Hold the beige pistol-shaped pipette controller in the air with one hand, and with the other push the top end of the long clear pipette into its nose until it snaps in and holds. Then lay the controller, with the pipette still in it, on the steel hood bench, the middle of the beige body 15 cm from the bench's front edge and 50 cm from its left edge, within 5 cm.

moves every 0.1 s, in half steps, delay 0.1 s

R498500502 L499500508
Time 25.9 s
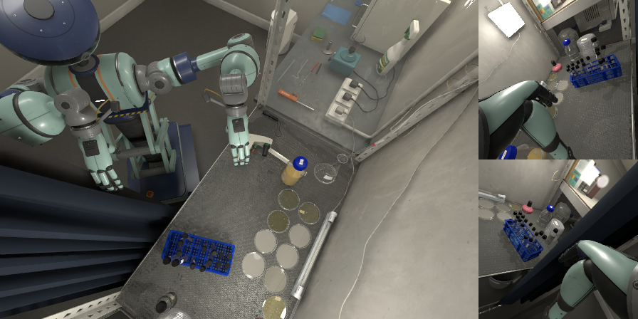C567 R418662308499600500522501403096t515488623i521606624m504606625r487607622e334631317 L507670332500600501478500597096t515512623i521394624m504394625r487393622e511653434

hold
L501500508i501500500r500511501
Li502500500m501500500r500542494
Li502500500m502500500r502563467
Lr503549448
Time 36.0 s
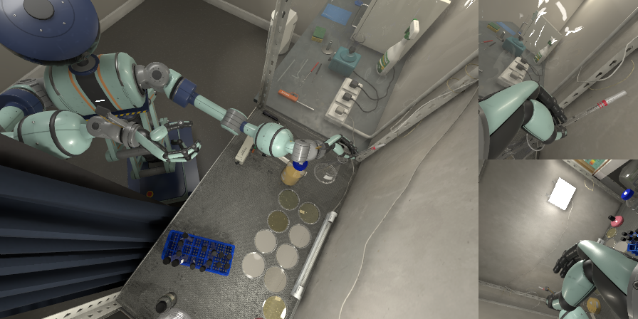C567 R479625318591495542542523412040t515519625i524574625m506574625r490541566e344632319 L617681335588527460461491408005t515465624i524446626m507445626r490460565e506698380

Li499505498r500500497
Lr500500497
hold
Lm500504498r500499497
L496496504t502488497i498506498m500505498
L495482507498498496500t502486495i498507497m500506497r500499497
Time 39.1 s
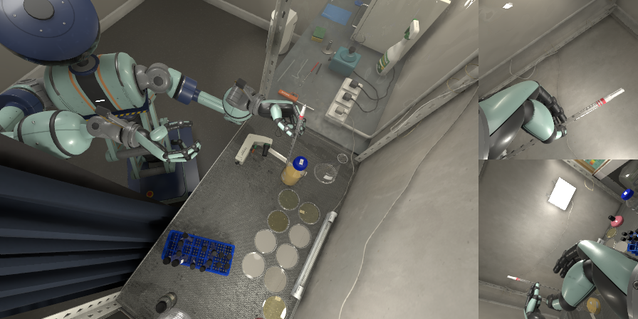C567 R479625318591495542542523412040t515519625i524574625m506574625r490541566e344632319 L545631325529494404405507471004t515465624i524446625m506445625r490458556e507710400

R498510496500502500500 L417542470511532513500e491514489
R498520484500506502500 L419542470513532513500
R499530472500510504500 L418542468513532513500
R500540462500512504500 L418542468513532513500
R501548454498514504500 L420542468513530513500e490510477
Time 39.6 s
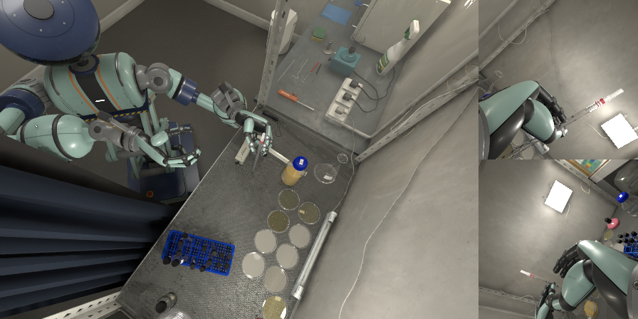C567 R479629314592496538538523410040t515519625i524574625m506574625r490541566e344635318 L521643316499507400400497501004t515465624i524446625m506445625r490458556e505714397

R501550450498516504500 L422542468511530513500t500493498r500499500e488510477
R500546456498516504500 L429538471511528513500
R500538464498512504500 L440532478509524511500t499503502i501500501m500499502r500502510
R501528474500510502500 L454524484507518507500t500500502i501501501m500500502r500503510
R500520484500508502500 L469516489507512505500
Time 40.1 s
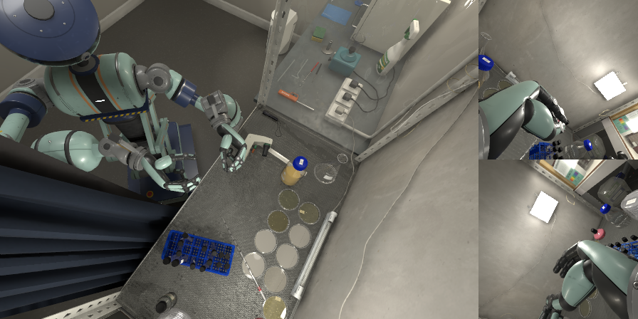C567 R480641300597500526525523406040t515519625i524574625m506574625r490541566e346643314 L500655307472516405405484525000t515458623i523448625m506449624r490458558e502717392

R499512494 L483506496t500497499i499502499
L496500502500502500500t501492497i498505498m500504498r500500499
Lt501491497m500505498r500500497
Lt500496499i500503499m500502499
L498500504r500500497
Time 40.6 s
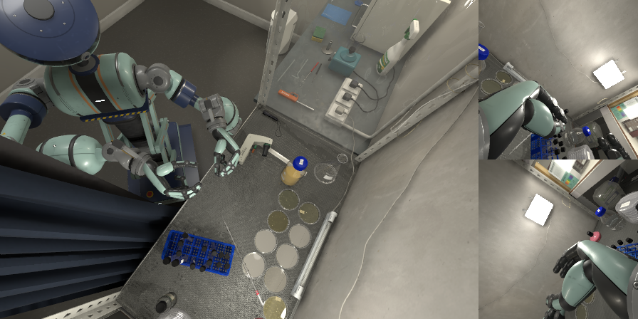C567 R480644297597501522522524405040t515519625i524574625m506574625r490541566e347645314 L495657305467518408407481530000t515458624i523449625m506450625r490460564e501718391

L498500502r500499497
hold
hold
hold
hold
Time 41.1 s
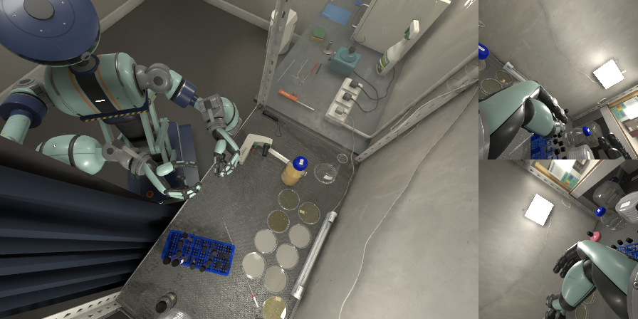C567 R480644297597501522522524405040t515519625i524574625m506574625r490541566e347645314 L495657305467518408407481530000t515458624i524450625m506450625r490459560e501718391

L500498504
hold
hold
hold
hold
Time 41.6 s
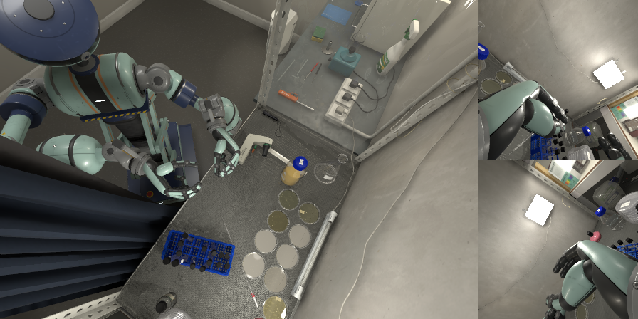C567 R480644298597501522522524405040t515519625i524574625m506574625r490541566e347645314 L495657305467518408407481530000t515458624i524450625m506450625r490459560e501718391

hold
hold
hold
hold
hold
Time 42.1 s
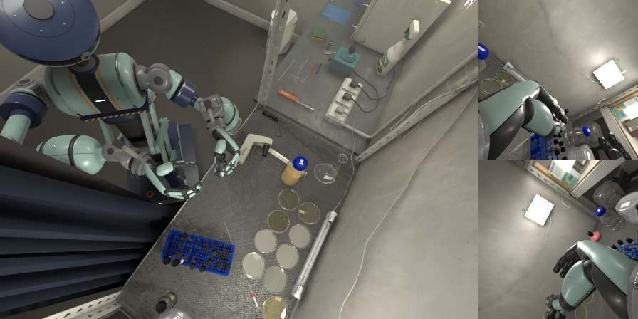C567 R480644298597501522522524405040t515519625i524574625m506574625r490541566e347645314 L495657305467518408407481530000t515458624i524450625m506450625r490459560e501718391

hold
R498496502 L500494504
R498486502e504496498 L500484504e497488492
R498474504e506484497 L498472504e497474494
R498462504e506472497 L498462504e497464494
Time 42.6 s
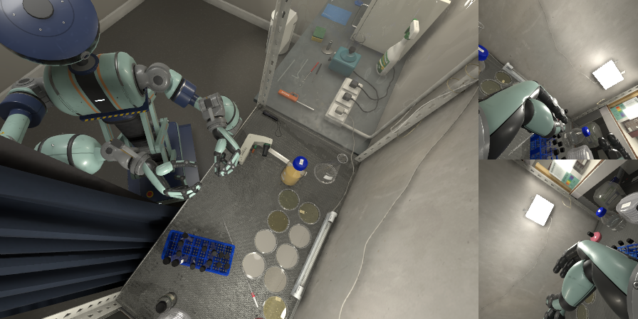C567 R480642297597501522522524405040t515519625i524574625m506574625r490541566e346644314 L495655305467518408407481530000t515458624i524450625m506450625r490459560e501717391

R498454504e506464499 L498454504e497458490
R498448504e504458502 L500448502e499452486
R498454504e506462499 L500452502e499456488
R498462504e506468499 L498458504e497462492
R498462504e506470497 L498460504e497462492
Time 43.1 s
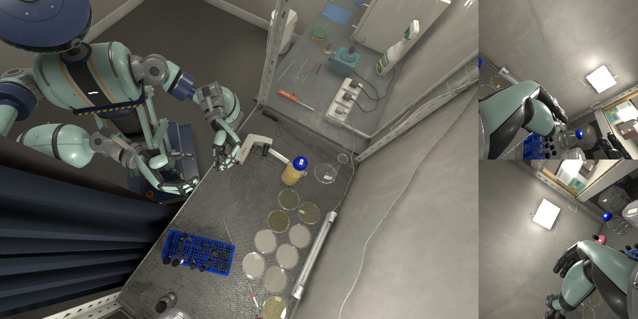C567 R480629297597501522522523405040t515519625i524574625m506574625r490541566e346632314 L495643305467518408407481530000t515458624i524450625m506450625r490459560e502705390

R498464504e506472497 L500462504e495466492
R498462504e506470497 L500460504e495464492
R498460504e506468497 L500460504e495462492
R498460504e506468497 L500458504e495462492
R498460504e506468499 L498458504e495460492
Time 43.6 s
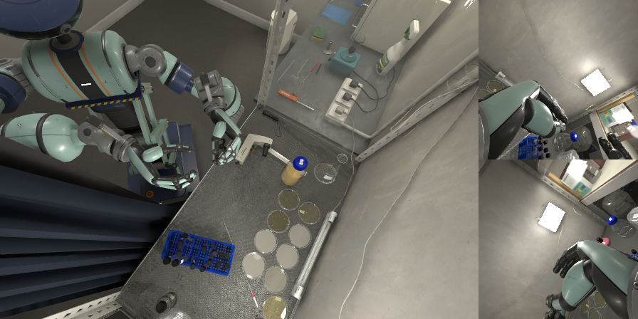C567 R480618297597501522522523405040t515519625i524574625m506574625r490541566e346621314 L495632305467518408407481530000t515458624i524450625m506450625r490459560e502694390

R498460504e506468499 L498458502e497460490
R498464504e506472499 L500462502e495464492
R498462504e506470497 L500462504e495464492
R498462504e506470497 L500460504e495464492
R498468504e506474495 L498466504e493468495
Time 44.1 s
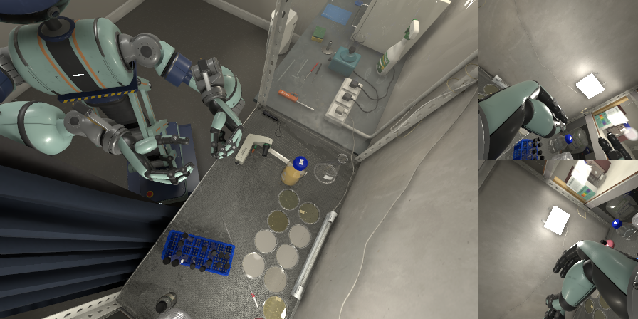C567 R480608297597501522522524405040t515519625i524574625m506574625r490541566e346610314 L495621305467518408407481530000t515458624i524450625m506450625r490459560e502683390

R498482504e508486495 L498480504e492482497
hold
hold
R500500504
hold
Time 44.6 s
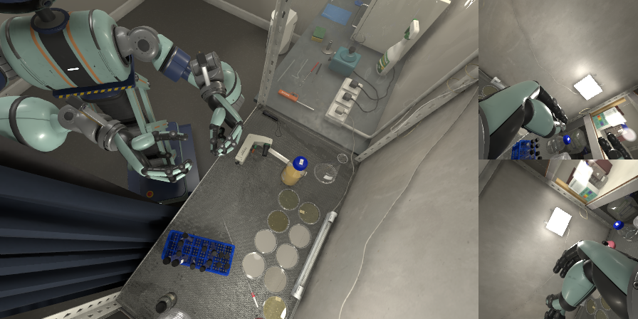C567 R480605297597501522522524405040t515519625i524574625m506574625r490541566e346605313 L495618305467518408407481530000t515458624i524450625m506450625r490459560e501679391

hold
Lt500497499i499501500m500502499
Lt499505501i500491502m499505496
Lt500520503i500473504m498512480r500500501
Lt498542501i496457501m499512464r500501503
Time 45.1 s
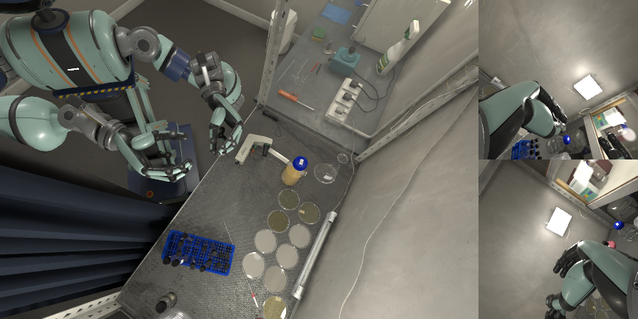C567 R480604297597501522522524405040t515519625i524574625m506574625r490541566e346605313 L495618305467518408407481530000t515461625i524444627m506452622r490459560e501679391

Lt500544498i493460497m500502460r500501505
Lt501532496i494473495m502495472
Lt501517496i494487496r500500503
Lm501498496
hold
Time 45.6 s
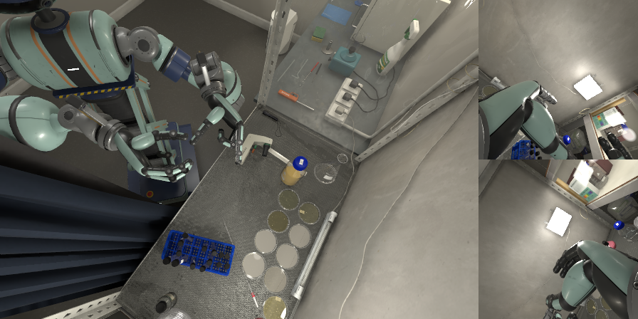C567 R480604297597501522522524405040t515519625i524574625m506574625r490541566e346605313 L495618305467518408407481530069t515511623i516396624m506457575r490460566e501678391

Lt500501500i500498499
hold
hold
hold
hold
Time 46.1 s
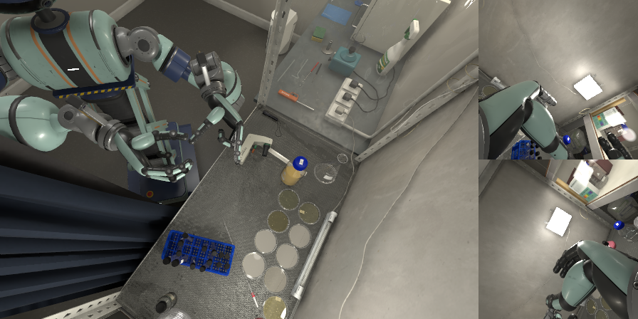C567 R480604297597501522522524405040t515519625i524574625m506574625r490541566e346605313 L495618305467518408407481530070t515513623i515399625m506457574r490460566e501678391

L502514500504498500500t500498500i499500500
L504532496510496499500t500495501i499504500
L507552491514492499500t500493501i500507500
L509566487518490498500t500491501i500509500
L508578483522490498500t500490501i500509495
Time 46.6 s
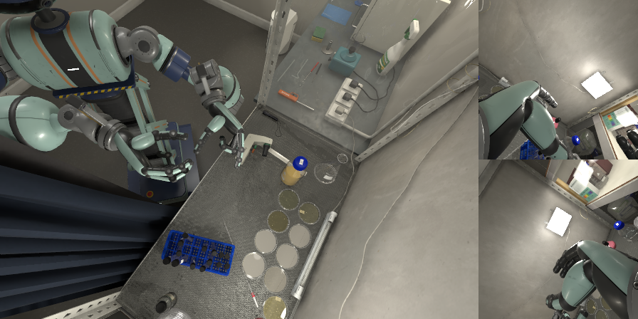C567 R480604297597501522522524405040t515519625i524574625m506574625r490541566e346605313 L497627303471526408405480524060t515506624i515405626m506457574r490460566e501680393

L510586481524488498500t500491498i500510489
L510592481524486498500t500490492i501509485
L510592481524486496500t500489485i501509487e490512497
L508590479526488495500t500490485i501509493e491506491
L508590477526488497500t501491490i501509498e488506479
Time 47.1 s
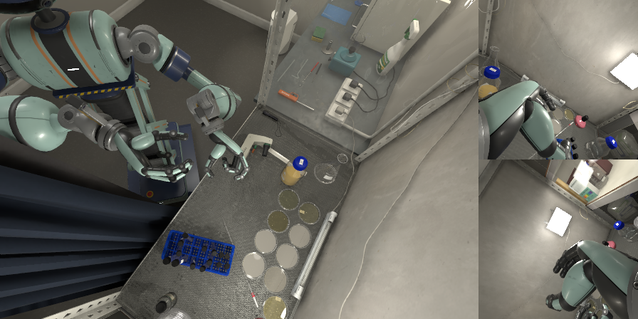C567 R480604297597501522522524405040t515519625i524574625m506574625r490541566e346605313 L500652297482547414403479508033t516488613i516423608m506457574r490460566e499685396

L506590475526486497500t501491496i501510500e483510468
L503590474528486497500t501490499i500505500e480510460
L501590472528486497500t501489500i501505500e477510454
L501590470528486497500t500501499i500502499m500500499r500500499e473510448
L499588470528486497500t500506499i500501500m500499500r500500499e468510443
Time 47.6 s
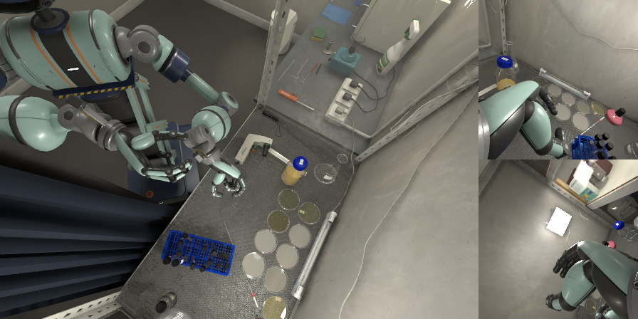C567 R480604297597501522522524405040t515519625i524574625m506574625r490541566e346605313 L501679290494568427402482491013t517473607i517434608m506457574r490460566e495687392

L497588468528484495500t500503500i500501500r501500500e464508437
L495590466528484495500t500497500r500500501e459506432
L495588466528486497500e455504428
L495586466528486497500t501495500e450500427
L495584466528486497500t500499500i500501500e448494423
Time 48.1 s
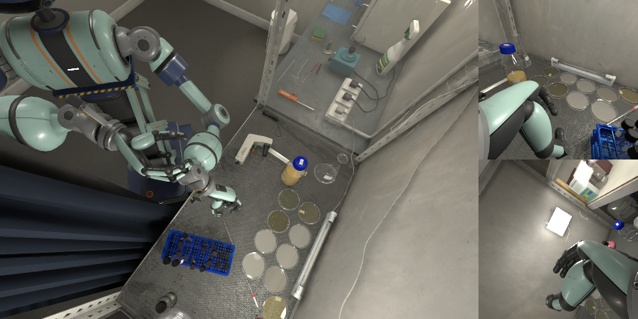C567 R480604297597501522522524405040t515519625i524574625m506574625r490541566e346605313 L501705281506585448404490473014t517475606i517435608m506456574r490460566e487690379

L495574470524488498500t501497499i501504499m500501498r500500498e448490427
L496562478520490498500t500498500i500501500m500501500r500500499e451488434
L496546484516492496500t500498500i500501500e458486444
L497530490510494497500i500498500m500500501r500500501e467486455
L498514498504496500500i500499500
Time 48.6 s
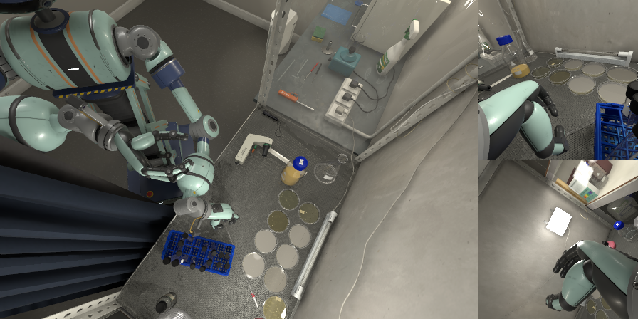C567 R480604297597501522522524405040t515519625i524574625m506574625r490541566e346605313 L501723274513594467407500463009t517471606i518437607m507457574r490460565e476689365

hold
hold
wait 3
L500496502
hold
hold
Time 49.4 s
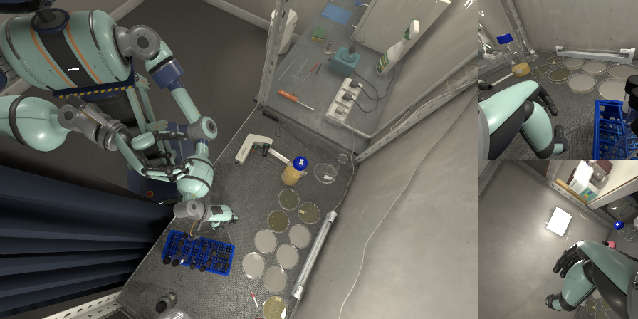C567 R480604297597501522522524405040t515519625i524574625m506574625r490541566e346605313 L501724274513594468408500461009t517471606i518436607m507457574r490460566e475689363

hold
hold
L500516502
L502534500500498500500
L502540500
L502534500
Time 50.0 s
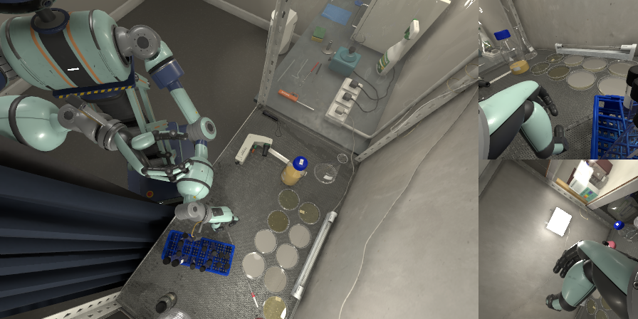C567 R480604297597501522522524405040t515519625i524574625m506574625r490541566e346605313 L501729273513594469408500461009t517471606i518436607m507457574r490460566e474689363

L500528502
L498520504
L498518504
L498516504
hold
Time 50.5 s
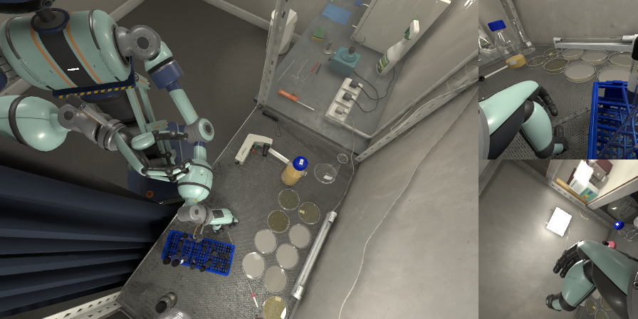C567 R480604297597501522522523405040t515519625i524574625m506574625r490541566e346605313 L501736272513594469408500461009t517471606i518436607m507457574r490460566e472691363

hold
Lt500499500i500501500
Lt500495500i500505500
hold
L500498504i500505500
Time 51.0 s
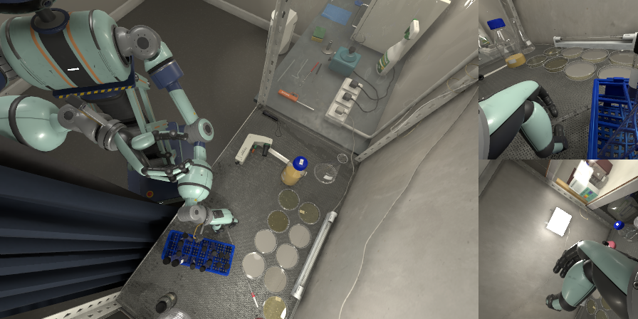C567 R480604297597501522522524405040t515519625i524574625m506574625r490541566e346605313 L501737273513594469408500461005t517468606i518439608m507457574r490460566e471691363

Lt500498500i500505500
Li500505500
Lt500498500i500505500
Lt500502500i500501500
Lt501499498i501502498m500500499r500500499
